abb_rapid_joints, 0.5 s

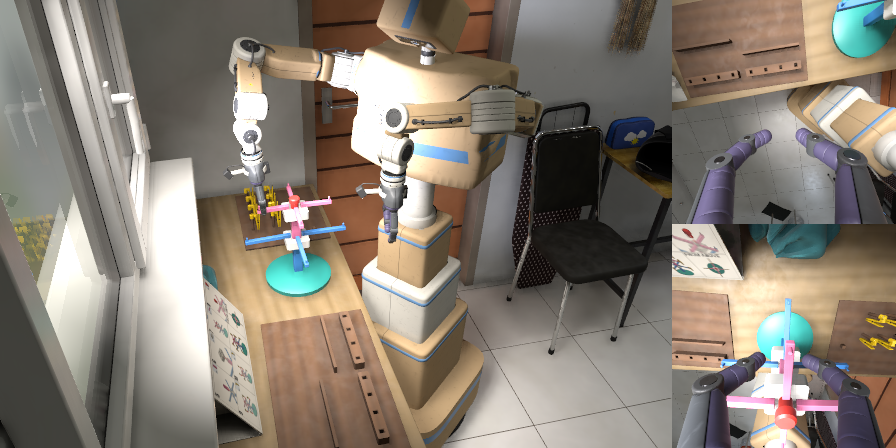R joints 109 37 -121 98 -68 17 -83, 395 -294 292, -7 5 -100, -61 -79 0, 42, tips 0 -29 146, 0 29 146. L joints 115 12 -108 106 -71 19 -133, 356 119 350, 0 0 -100, -72 -70 0, 27, tips 0 22 146, 0 -22 147. Torso joints 598. Base. Camera 1355 735 1177, -65 -51 -57, -62 79 -1
T_ROB_R: MoveAbsJ [109.5,36.7,-120.7,97.7,-68.5,17.3,-82.9], vmax, fine, tool0;
T_ROB_R: g_MoveTo 41.6;
T_ROB_R: Set_thumb [0.0,-29.4,145.8];
T_ROB_R: Set_index [0.0,28.7,146.2];
T_ROB_L: MoveAbsJ [114.6,11.8,-107.9,105.7,-71.0,19.0,-132.5], vmax, fine, tool0;
T_ROB_L: g_MoveTo 27.2;
T_ROB_L: Set_thumb [0.0,21.8,146.0];
T_ROB_L: Set_index [0.0,-22.0,147.0];
Set_torso [598.2];
Set_base [0.0,0.0,0.0];

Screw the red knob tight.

T_ROB_R: MoveAbsJ [106.8,35.1,-120.8,96.0,-66.7,15.7,-82.5], vmax, fine, tool0;
T_ROB_R: g_MoveTo 41.1;
T_ROB_R: Set_thumb [0.0,-29.0,145.8];
T_ROB_R: Set_index [0.0,28.6,146.3];
T_ROB_L: g_MoveTo 27.6;
T_ROB_L: Set_thumb [0.0,22.3,145.7];
T_ROB_L: Set_index [0.0,-21.9,147.0];
